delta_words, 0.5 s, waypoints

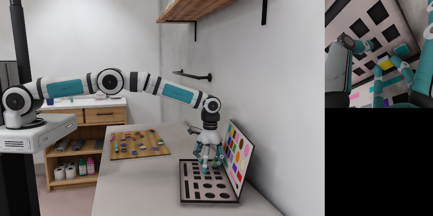R 194 433 953, 0 100 0, 100 0 -5, 45, tips 0 -29 145, 103 -33 136, 20 24 147, -20 24 146, -103 -34 137. Base. Camera 474, 0 20 98, 100 2 0

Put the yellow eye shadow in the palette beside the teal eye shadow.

R right 1 down 6 near 2 tipaway 0 close 3t500500500i500500500m497499499r503499499l500500500 B500500500
